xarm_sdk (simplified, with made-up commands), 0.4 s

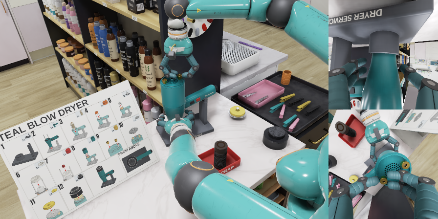R 552 -329 247, 1 0 -100, 98 21 1, 15, tips 0 -17 130, 12 15 130, -12 16 130. L 571 -312 85, 50 -80 -34, 85 53 1, 74, tips 0 46 145, 12 -45 147, -12 -45 147. Base. Camera 197 410 735, 40 -69 -60, -89 -45 -8
right.set_servo_cartesian([552.4, -328.9, 247.0, 179.2, 0.0, 102.1])
right.set_gripper_position(104)
right.move_thumb(0.0, -17.1, 130.0)
right.move_index(11.5, 15.1, 130.2)
right.move_middle(-11.5, 15.8, 130.5)
left.set_servo_cartesian([570.9, -312.4, 84.7, 179.1, 70.0, 121.1])
left.set_gripper_position(501)
left.move_thumb(0.0, 46.3, 145.0)
left.move_index(11.5, -44.7, 146.7)
left.move_middle(-11.5, -45.4, 147.1)
base.move(0.0, 0.0, 0.0)

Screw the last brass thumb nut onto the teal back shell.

right.set_servo_cartesian([552.3, -328.5, 246.9, 179.3, 0.0, 102.0])
right.set_gripper_position(33)
right.move_thumb(0.0, -11.6, 129.0)
right.move_index(11.5, 11.1, 130.2)
right.move_middle(-11.5, 11.3, 130.5)
left.set_servo_cartesian([570.8, -312.3, 84.6, 179.1, 70.0, 121.2])
left.set_gripper_position(502)
left.move_thumb(0.0, 46.5, 145.0)
left.move_index(11.5, -45.1, 146.7)
left.move_middle(-11.5, -45.0, 147.1)
base.move(-0.2, -0.1, 0.0)
